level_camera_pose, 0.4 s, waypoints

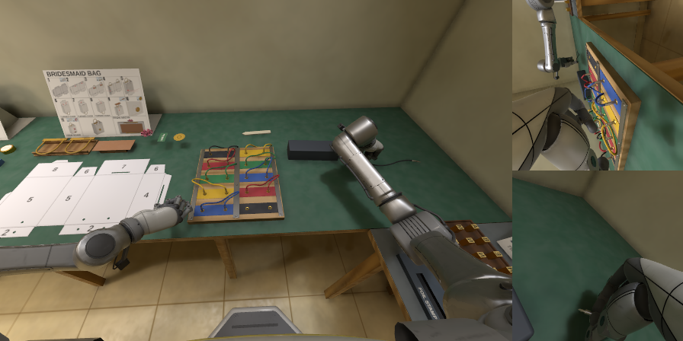R 441 594 577, 4 100 1, 91 -4 41, 0, tips 18 42 122, 20 58 123, 7 47 73, -11 44 66. L -261 547 336, -12 49 87, -99 0 -14, 23, tips 15 -23 123, 17 -78 124, 7 -47 80, -11 -44 71. Base. Head -2 49. Camera 629, 0 75 66, 100 0 0
R610649394504600501591496541000t500500500i500500500m500500500r500500500 L435637334488549587401500486023t500500500i500500500m500500500r500500500 B500500500 E500500

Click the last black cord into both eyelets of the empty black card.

R606629394509600501584491554001t501510496i501491495m500501497r500502496 Lr500500499
